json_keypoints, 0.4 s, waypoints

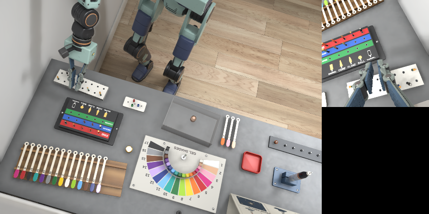R 621 -81 95, 49 9 -87, 18 -98 1, 13. Base. Camera 942 356 1161, -37 -10 -92, -53 84 11
{"arm": {"points": [562.0, -91.1, 199.3, 617.9, -64.6, 95.2, 623.9, -97.1, 95.4]}, "base": [0.0, 0.0, 0.000]}

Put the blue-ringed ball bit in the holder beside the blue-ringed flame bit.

{"arm": {"points": [517.6, -138.8, 183.4, 574.3, -115.7, 78.8, 578.5, -148.4, 79.1]}, "base": [-0.1, 0.0, 0.000]}
